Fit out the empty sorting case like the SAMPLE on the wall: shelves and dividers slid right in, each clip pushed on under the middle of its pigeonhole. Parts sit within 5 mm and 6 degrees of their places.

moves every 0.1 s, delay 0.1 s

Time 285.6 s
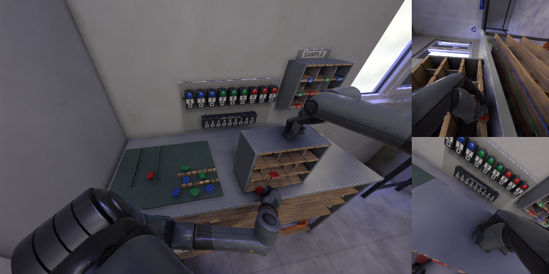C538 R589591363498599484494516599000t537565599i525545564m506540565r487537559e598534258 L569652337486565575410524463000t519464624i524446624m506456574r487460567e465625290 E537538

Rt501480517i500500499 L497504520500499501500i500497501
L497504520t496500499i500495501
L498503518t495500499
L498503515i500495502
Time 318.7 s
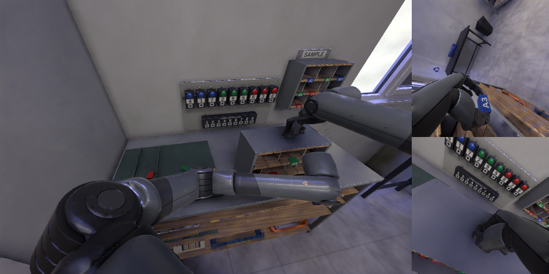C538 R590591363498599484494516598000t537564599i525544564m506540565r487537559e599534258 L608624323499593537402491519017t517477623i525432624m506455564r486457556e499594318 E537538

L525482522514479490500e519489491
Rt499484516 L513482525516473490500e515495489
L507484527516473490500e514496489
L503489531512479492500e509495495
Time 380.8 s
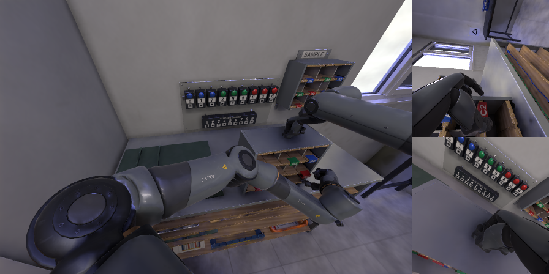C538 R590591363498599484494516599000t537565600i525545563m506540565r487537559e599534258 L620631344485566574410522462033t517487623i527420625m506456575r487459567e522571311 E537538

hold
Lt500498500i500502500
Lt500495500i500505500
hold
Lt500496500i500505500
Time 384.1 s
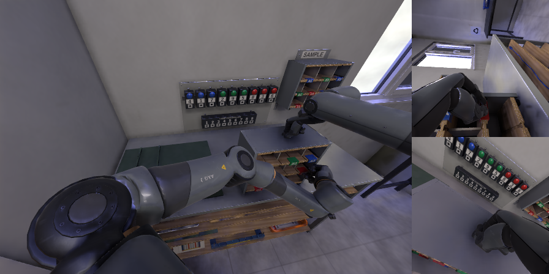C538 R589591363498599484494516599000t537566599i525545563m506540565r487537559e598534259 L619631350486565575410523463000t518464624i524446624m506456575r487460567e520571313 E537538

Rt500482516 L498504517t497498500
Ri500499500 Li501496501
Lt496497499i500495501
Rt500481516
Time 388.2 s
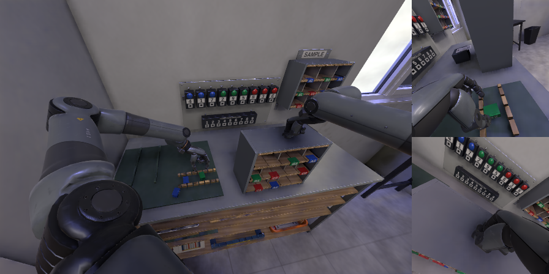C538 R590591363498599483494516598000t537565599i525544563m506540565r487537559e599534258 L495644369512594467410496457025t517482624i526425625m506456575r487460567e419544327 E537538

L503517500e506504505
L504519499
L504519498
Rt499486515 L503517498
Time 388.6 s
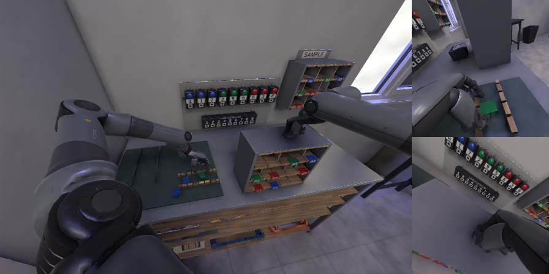C538 R590591363498599483494516598000t537565599i525544563m506540565r487537559e599534258 L495650368511594467409495458025t517482624i526425625m506456575r487460567e421546329 E537538

L503513498
L503508500
hold
L502503503
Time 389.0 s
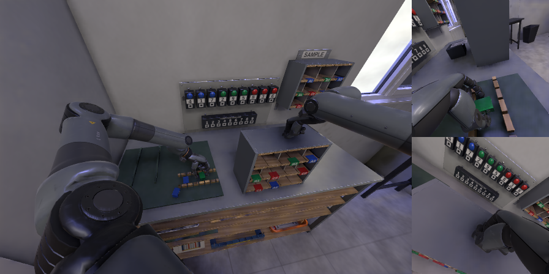C538 R590591363498599484494516598000t537565600i525545563m506540565r487537559e599534258 L496654366511594467409495458025t517482624i526425625m506456575r487460567e422548330 E537538

Lt500496500i500503500
Lt500493500i499506500
Rt500485514
Lt500495500i499506500
Lt500495500i499506500
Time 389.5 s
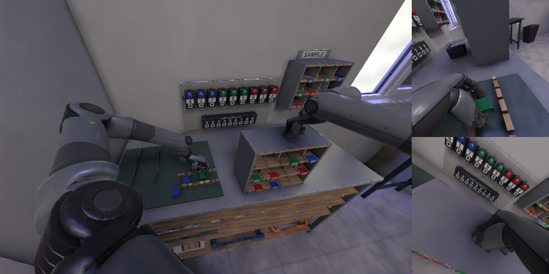C538 R590591363498599484494516598000t537565600i525545563m506540565r487537559e599534258 L496654366511594467409495458017t517477624i526430625m506456575r487460567e422549330 E537538

Lt500495500i499506500
Lt500495500i499507500
Lt500495500i499507500
Lt501497499i500504499m500500499
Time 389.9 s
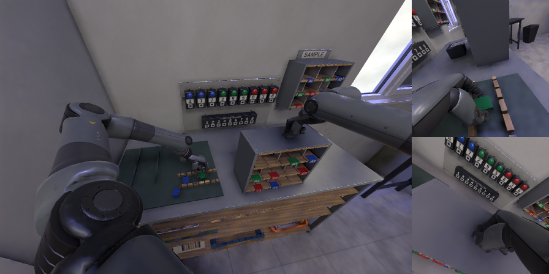C538 R590591363498599483494516598000t537565599i525545563m506540565r487537559e599534258 L496654366511594467409495458009t517472624i525436626m506456575r487460567e422549330 E537538

Lt501492498i499508497m500500498r500499498
Lt502486496i499513495m500500497r500500497
Lt502484495i499514494m500500497
Lt503484495i499516494m500500497r500500497
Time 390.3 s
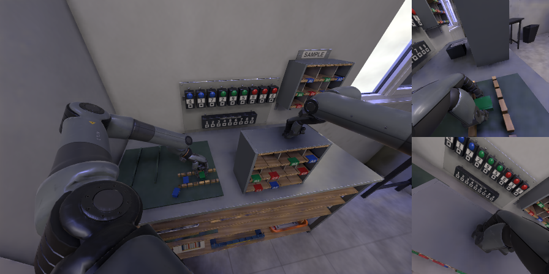C538 R590591363498599483494516598000t537565599i525545563m506540565r487537559e599534258 L496654366511594467409495458008t516471624i525438625m506456573r487460565e422549330 E537538

Lm500500497r500500497
Lt503486496m500500497r500500497
Lm500500497r500500497
hold
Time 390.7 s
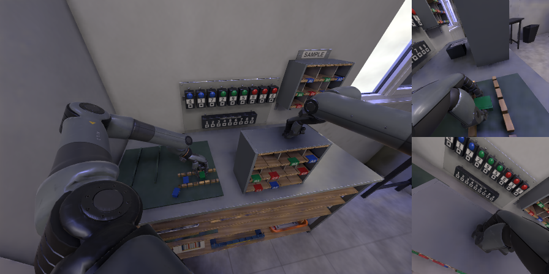C538 R590591363498599483494516598000t537565599i525545563m506540565r487537559e599534258 L496654366511594467409495458007t515470623i525438625m506456569r487460561e422549330 E537538

Lm500500497r500499497
hold
hold
Rt499486514 L502501502t504486496m500500497r500499499
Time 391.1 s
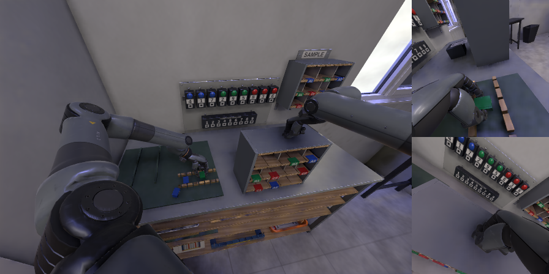C538 R590591363498599483494516598000t537565599i525545563m506540565r487537559e599534258 L496654366511594467409495458007t515470623i525438625m506456566r487459558e422549330 E537538

hold
L502502503
Lm500499499r500499499
hold
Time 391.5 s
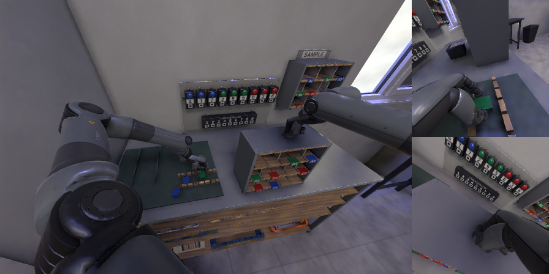C538 R590591363498599483494516598000t537565599i525545563m506540565r487537559e599534258 L496654366511594467409495458007t515470623i525438625m506456564r487458557e422548330 E537538

L502499503
L502493503
L507489502499501503500
L517490499498505510500
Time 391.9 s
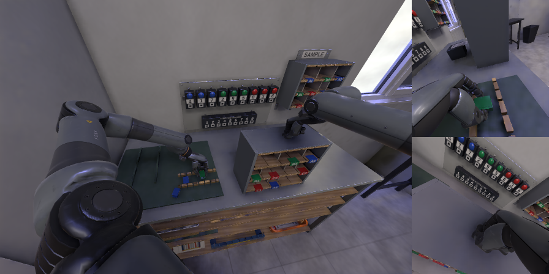C538 R590591363498599483494516598000t537565599i525545563m506540565r487537559e599534258 L496651366510594467409495458007t515470623i525438625m506455563r486457557e421547329 E537538

L523489507502503513500
L524484527510496511500
L517485539512487504500e510487504
L506493539507478497500t505486496e502493500
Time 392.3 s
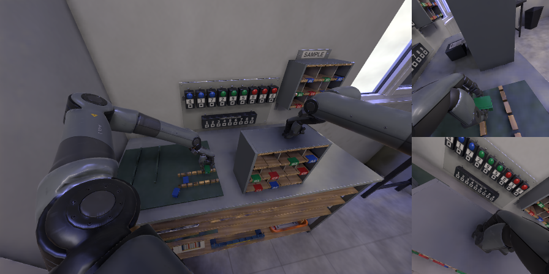C538 R589591363498599483494516598000t537565599i525545563m506540565r487537559e599534258 L503644372496597474412485456007t515470623i525438625m506455563r486457557e426543332 E537538

L496502533501473493500e497499498
Rt500485515 L490509527497472491500e494504497
L490513523497474490500
L491519517496478491500
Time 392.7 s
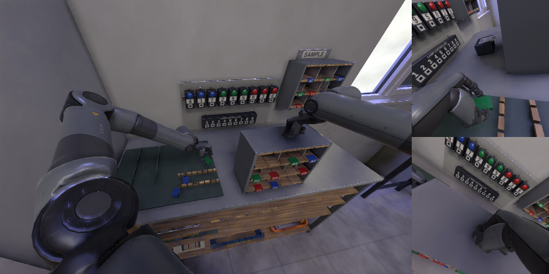C538 R590591363498599483494516598000t537565599i525545563m506540565r487537559e599534258 L502644385515596478434493425007t517470623i525438625m506455563r486457557e426542332 E537538

L494521511497485494500
L497521507498492497500
L500518505
L502512504
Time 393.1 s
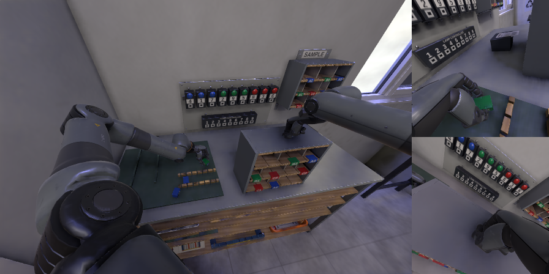C538 R590591363498599483494516598000t537565599i525545563m506540565r487537559e599534258 L499652387527594478449495414008t517470623i525438625m506455563r486457557e422550330 E537538

L502508504t501492498i499510497
L502505504t500499500i500501500
Lt500501500i500499500
Lt500502500i500498500
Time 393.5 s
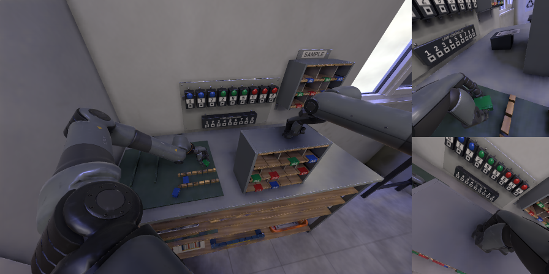C538 R590591363498599483494516598000t537565599i525545563m506540565r487537559e599534258 L499654388527594478449495414009t516471623i525437625m506455563r486457557e422553330 E537538

L502502503i500498500
Lt500502500i500497500
Lt501507500i501491500m500501504r500501503
Lt501509500i501489499m500500506r500501505
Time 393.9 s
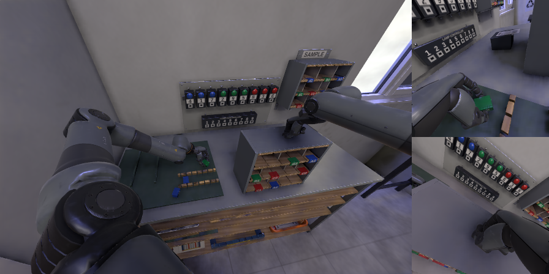C538 R590591363498599483494516598000t537565599i525545563m506540565r487537559e599534258 L499654388527594479449495414012t516473623i525434625m506455563r486457557e422553330 E537538

L502503503i501492499m500500506r500500506
Lt500504500i500497500m500500506r500501506
Lm500500505r500501505
Lm500501505
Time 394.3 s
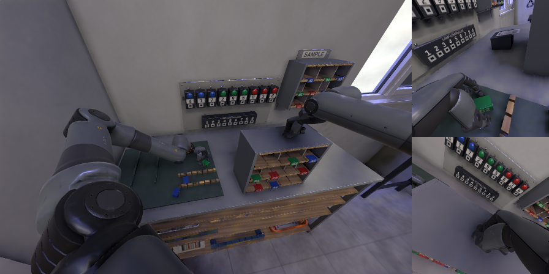C538 R590591363498599483494516598000t537565599i525545563m506540565r487537559e599534258 L499654388527594479449495414025t517481623i526425625m506456571r487459564e422553330 E537538

Lr500501502
hold
hold
L502497503
Rt499486515 L504490504500501501500t500502500i500498500
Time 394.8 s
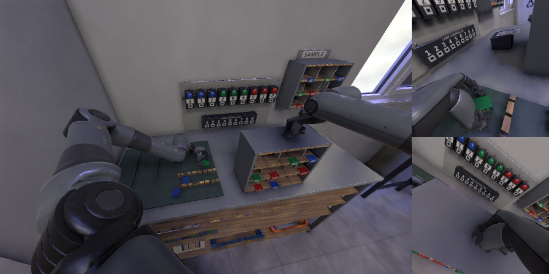C538 R590591363498599483494516598000t537565599i525545563m506540565r487537559e599534258 L499654388527594479449495414025t517482623i526425625m506456575r487460566e422553330 E537538

L513481507500503502500t500506500i501494500
L526476510500506504500e517480509
L542475514500510507500e529485515
L553480515501515509500
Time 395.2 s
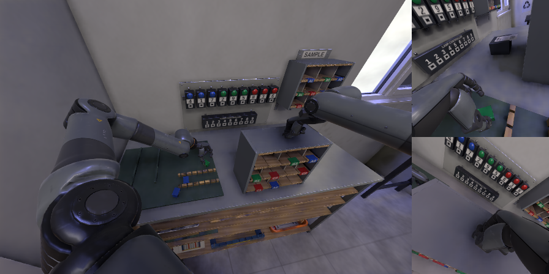C538 R590591363498599483494516598000t536565599i525545563m506540565r487537559e599534258 L504645390524595478445495416031t517486623i526421625m506456575r487460567e426546332 E537538

Rt500485515 L549484514505522508500
L536491508508528507500
L519498503511531505500
L506504500513532503500
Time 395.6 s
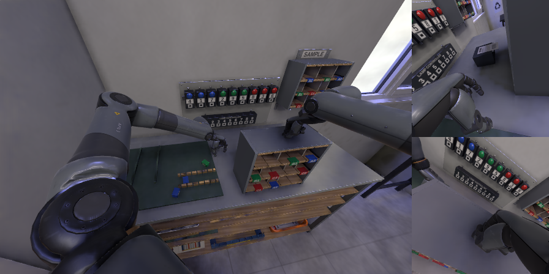C538 R589591363498599484494516598000t537565600i525545563m506540565r487537559e598534258 L522637393506598481423492437033t517488623i527420625m506456575r487460567e440545339 E537538

L496507498514531501500
L491509496514531500500
L488511494515531500500
L485511493515531499500e485506495
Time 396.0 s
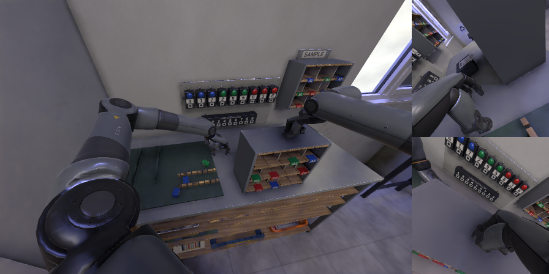C538 R590591363498599484494516598000t537565600i525545563m506540565r487537559e599534258 L521639392499600500402500478033t517488623i527420625m506456575r487460567e438550338 E537538

L480510493515530497500
L476510492515530496500
L468510491516529493500
L464509491515526491500
